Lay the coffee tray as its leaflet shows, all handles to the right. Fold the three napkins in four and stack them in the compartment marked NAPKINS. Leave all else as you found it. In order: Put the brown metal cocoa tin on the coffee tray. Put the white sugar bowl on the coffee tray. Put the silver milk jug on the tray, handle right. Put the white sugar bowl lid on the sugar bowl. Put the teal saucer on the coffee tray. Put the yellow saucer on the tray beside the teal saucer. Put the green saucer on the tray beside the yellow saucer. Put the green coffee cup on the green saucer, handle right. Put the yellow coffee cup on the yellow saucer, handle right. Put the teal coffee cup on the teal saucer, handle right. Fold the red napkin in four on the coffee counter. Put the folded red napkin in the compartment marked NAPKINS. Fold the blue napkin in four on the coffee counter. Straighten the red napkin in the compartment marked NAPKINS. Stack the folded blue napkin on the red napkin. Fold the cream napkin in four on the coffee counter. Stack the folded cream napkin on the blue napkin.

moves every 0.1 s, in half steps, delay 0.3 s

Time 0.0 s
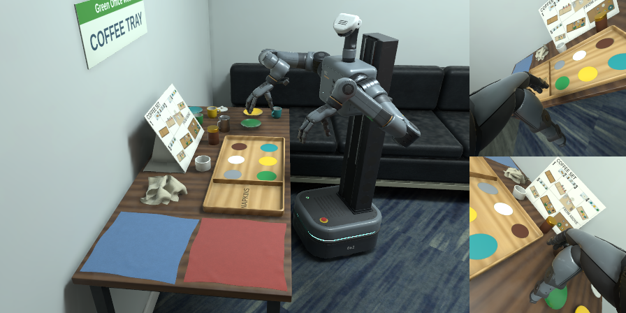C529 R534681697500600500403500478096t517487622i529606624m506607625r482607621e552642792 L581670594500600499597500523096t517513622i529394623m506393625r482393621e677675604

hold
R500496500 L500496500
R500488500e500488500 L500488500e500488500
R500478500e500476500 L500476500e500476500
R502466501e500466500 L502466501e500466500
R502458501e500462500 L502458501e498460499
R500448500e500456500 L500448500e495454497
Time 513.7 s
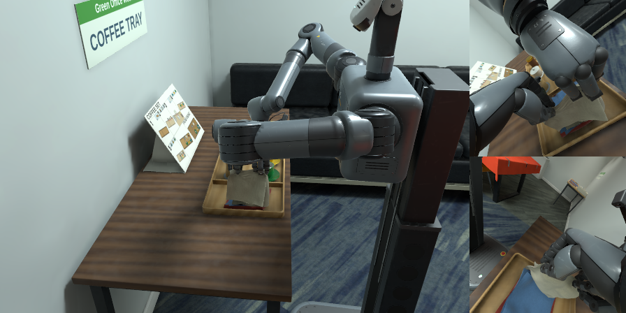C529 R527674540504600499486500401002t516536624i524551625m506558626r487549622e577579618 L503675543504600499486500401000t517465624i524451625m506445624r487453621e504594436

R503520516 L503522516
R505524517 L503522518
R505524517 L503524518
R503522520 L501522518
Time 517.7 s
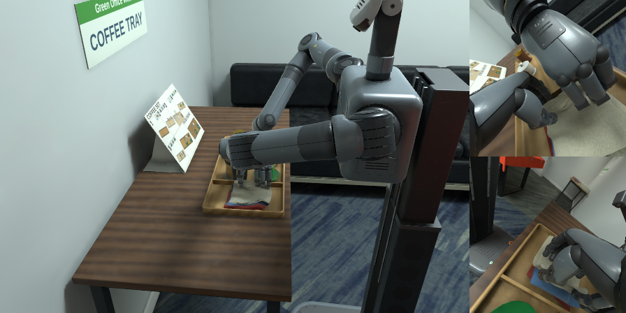C529 R530701561504600500486500401028t517524624i526569625m506569625r485569621e578588620 L506701564505600499486500401028t517476624i526431624m506431625r485431621e508613461

R501500506 L501498506
R501500504 L501498504
R500500502 L500500502
hold
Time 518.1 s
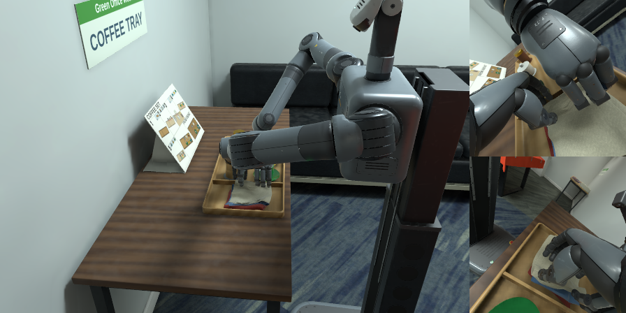C529 R531701563505600500486500401028t517524624i526569625m506569625r485569621e579588620 L507701566505600499486500401028t517476624i526431624m506431625r485431621e509614463

L500500500
hold
hold
R500492500 L500488500
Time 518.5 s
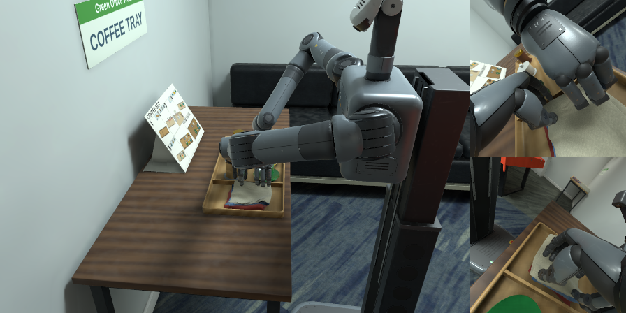C529 R531701563504600500486500401028t517524624i526569625m506569625r485569621e579588620 L507701566505600499486500401028t517476624i526431624m506431625r485431621e509614463

R500484500 L500474500
R500476500 L500460500
R500472502e508480499 L500454500
R500468500e512480500 L493454493500496502500
R500466500 L483458485500490502500
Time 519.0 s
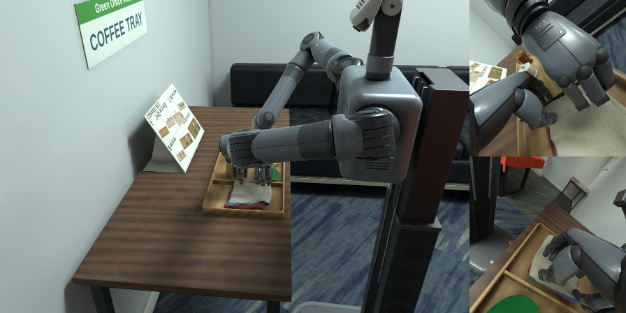C529 R531699563505600499486500401028t517524624i526569625m506569625r485569621e580587621 L507698566505600499486500401028t517476624i526431624m506431625r485431621e509612463

R498466500500502500500 L477470473500486500500
R494466499500506500500 L472478468500484500500
R492470501500514500500 L468480465500482500500
R492472501500520500500 L468482465500482500500e492482465
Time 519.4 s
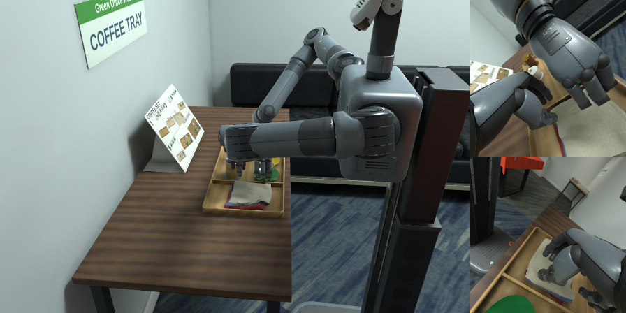C529 R531692564504600500486500401028t517525624i526569625m506569625r485569621e583583621 L505689565504600500490500401028t517476624i526431624m506431625r485431621e506606459

R492474499500522500500 L468482465500482500500
R492474499500522500500 L470482465500482500500
R492476499500522500500 L470482467500482500500
R492480499500520500500 L470484469500484500500
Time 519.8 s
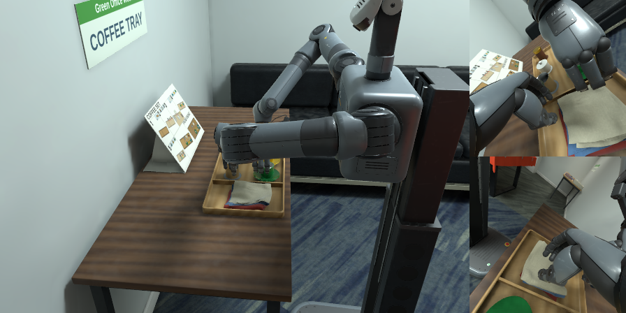C529 R529686564504600499477500403028t517525624i526569625m506569625r485569621e589580621 L498684557504600500503500400028t517476624i526431624m506431625r485431621e504602451

R494484499500514500500 L477486473500486500500
R494488501500510500500 L484490480500490498500
L490496492
hold
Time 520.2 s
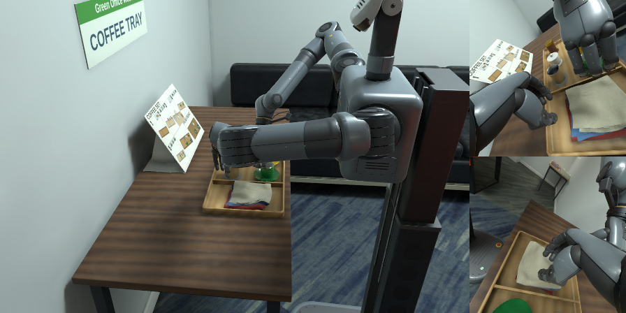C529 R527680564504600499461500408028t517525624i526569625m506569625r485569621e594578621 L491680550503600501516500401028t517476624i526431624m506431625r485431621e504600442

L500500500
hold
R500498500t500498500i500502500m500502500r500502500 L500498498t500503500i500497500m500497500r500497500
R501494504500502500500t500492500i501507500m500508500r499508500 L500494488500498502500t500508500i501492500m500492500r499491500
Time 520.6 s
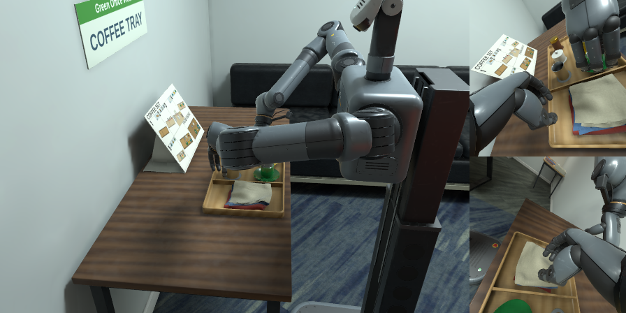C529 R526679564504600498457500410028t517525624i526569625m506569625r485569621e595578620 L489679548504600501521500402028t517476624i526431624m506431625r485431621e504600440

R501488508t500487500i501513500m500513500r499513500 L500488476500496500500t500513500i501487500m500487500r499488500
R504484510500502500500t500483500i502516500m500516500r499516500 L499482462500492500500t500517500i502484500m500484500r499486500
R502480512500504500500t500482500i502517500m500517500r499517500 L499474449500492500500t500518500i502483500m500482500r499484500
R503476516500504500500t500482500i502517500m500517500r498517500 L499470437500490500500t500518500i502483500m500482500r498483499
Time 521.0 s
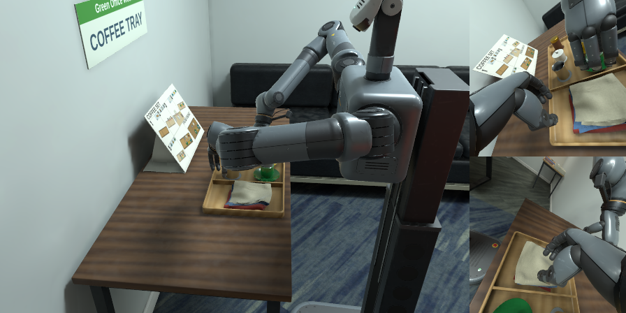C529 R526678565504600498456500410037t517520624i526574625m506574625r485574621e596578620 L489678546504600501522500402038t517480624i526426624m506426625r485425621e504599438

R503472520500504500500t500482499i501514500m500517500r498517500 L498466429500488500500t500518498i501486500m500482499r498482500e514470431
R504470524500506500500t500486498i501510499m500514500r499511500 L497466423500488500500t500513498i501490500m500487500r499485500
R503468528500508500500i501507498r499507500 L496468419500488498500i501494499
R504468534500508500500r500504500 L496476416500488498500i500496499m500497500
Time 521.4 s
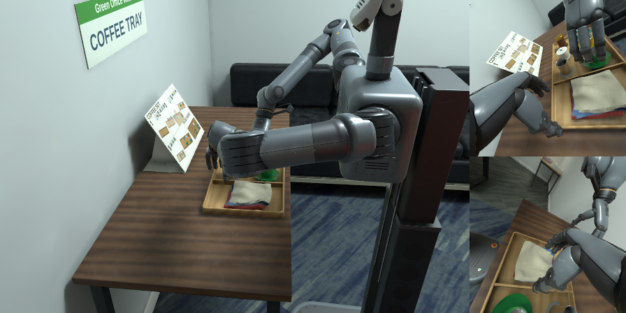C529 R527673568504600498454500411082t517498624i528596625m506596625r483596621e601576620 L488672534503600501529500404083t516503624i528404625m506403625r483405621e505596427

R505468540500510500500e543498489 L493480414500486500500
R505470544500512500500e545502488 L493486414498486500500
R508472545500512500500 L493488414498488498500
R508474545500512500500 L493488414500488498500
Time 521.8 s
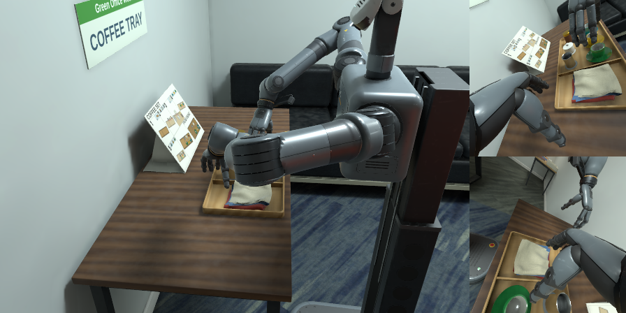C529 R528666574503600498449500414096t517487622i529602625m506607625r482606621e608573618 L487666516503600502538501407096t516513622i529394624m506393625r482393621e511590410

R506478546500512498500 L493490412500486500500
R503480542500512498500 L491490412500486500500e558470449
R504482538502510500500 L491488414500488498500e559468455
R506484534502508500500 L492488418498488498500
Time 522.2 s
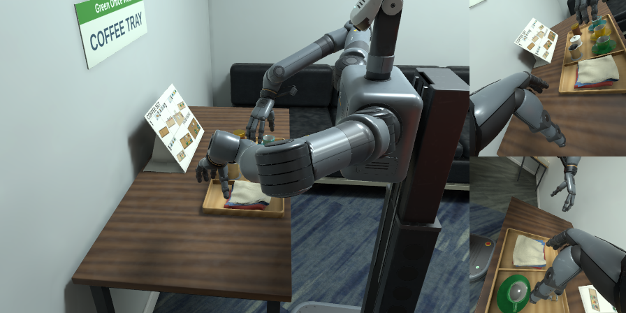C529 R529660584503600497441499419096t517487622i529602625m506607625r482607621e618573615 L486663496503600503547501412096t516513622i529394623m506393625r482393621e522586395

R505486530500508500500 L495490422498488500500
R504488524500506500500 L495492434500490500500
R502488522500506500500 L495494446500492498500
R501492518 L495496458500494498500
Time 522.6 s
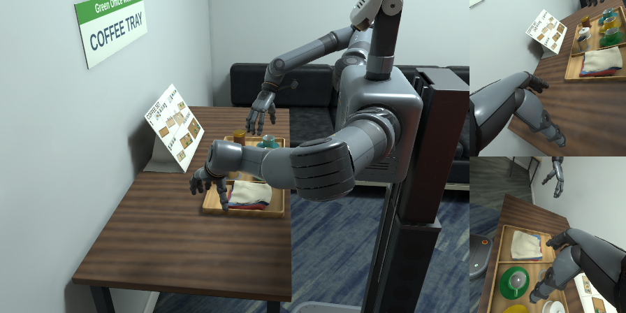C529 R530656593503600497435500424096t517487622i529602625m506607625r482607621e623573613 L484660477503600502556500417096t516513622i529394623m506393625r482393621e535580384

R500494512500502500500 L497496472500496500500
L500498486
R500500502
hold
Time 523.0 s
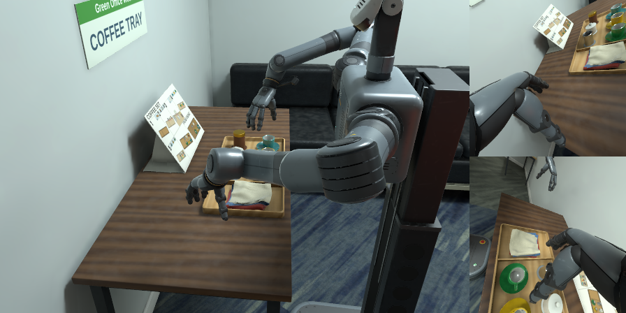C529 R531654597503600497432499426096t517487622i529602625m506607625r482607621e625573612 L483659466503600503560501420096t516513622i529394623m506393625r482393621e545578379

R500500500
hold
hold
hold
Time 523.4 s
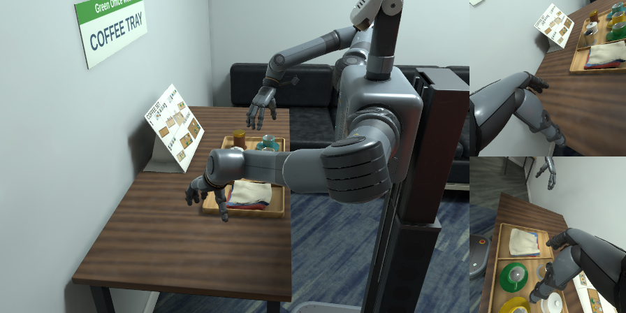C529 R531654597503600497432499427096t517487622i529602625m506607625r482607621e625573612 L483659465503600503561501421096t516513622i529394623m506393625r482393621e547577378

hold
hold
hold
hold
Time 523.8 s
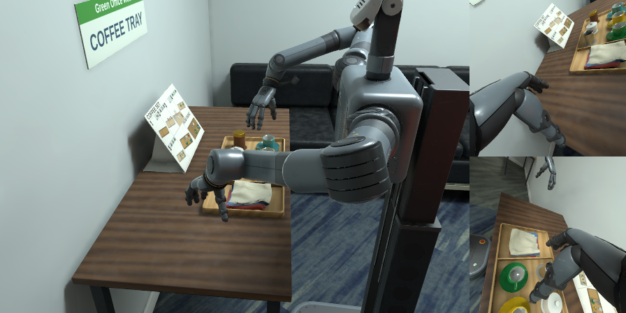C529 R531654597503600497432500426096t517487622i529602625m506607625r482607621e625573612 L483659465503600503561501421096t516513622i529394623m506393625r482393621e547577378

hold
hold
hold
hold
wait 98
done
